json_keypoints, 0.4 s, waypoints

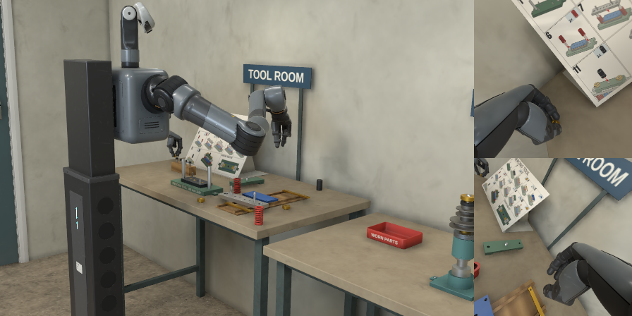R 575 -208 1016, 1 -1 -100, 88 48 0, 18, tips 17 29 124, 25 64 125, 6 64 124, -13 40 67. L 622 599 839, 5 -1 -100, -100 0 -5, 5, tips 17 -35 123, 24 -57 124, 6 -56 124, -13 -42 58. Base. Camera -902 -1735 1393, 63 75 -20, 77 -64 1
{"right": {"points": [574.2, -207.2, 1136.2, 558.3, -217.2, 1016.2, 591.9, -198.8, 1016.3], "thumb": [16.9, 29.4, 123.7], "index": [25.1, 64.2, 125.0], "middle": [5.6, 64.3, 124.3], "ring": [-13.1, 40.1, 66.6]}, "left": {"points": [615.7, 599.5, 958.8, 609.7, 598.7, 838.4, 634.4, 598.7, 839.7], "thumb": [17.3, -35.3, 123.2], "index": [24.4, -56.8, 124.1], "middle": [5.6, -56.2, 124.2], "ring": [-13.4, -42.1, 58.5]}, "base": [0.0, 0.0, 0.000]}

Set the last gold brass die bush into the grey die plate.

{"right": {"points": [574.9, -207.3, 1135.6, 559.1, -217.3, 1015.6, 592.6, -199.0, 1015.7], "thumb": [16.9, 29.7, 123.8], "index": [25.6, 64.2, 125.0], "middle": [5.6, 64.4, 124.3], "ring": [-13.1, 40.1, 66.7]}, "left": {"points": [615.8, 599.5, 958.6, 612.2, 598.8, 838.3, 632.2, 598.7, 839.3], "thumb": [17.1, -39.6, 121.8], "index": [24.4, -54.8, 123.4], "middle": [5.6, -54.2, 123.1], "ring": [-13.3, -42.1, 58.4]}, "base": [-102.0, 0.0, 0.000]}
